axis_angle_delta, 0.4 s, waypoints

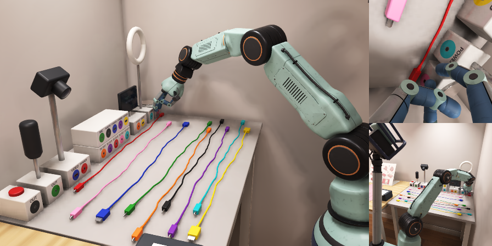R 651 -323 46, 54 0 -84, 84 0 54, 26, tips 0 29 102, 15 8 147, -15 8 146. Base. Camera 149 843 446, 30 -89 -35, -95 -32 -2

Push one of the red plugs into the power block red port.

position: 0.2 0.6 -2.4; rotation: -0.13 -0.07 -0.99 0.2; gripper: 2.6; thumb: 0.0 0.0 0.0; index: 0.0 0.0 0.0; middle: 0.0 0.0 0.0
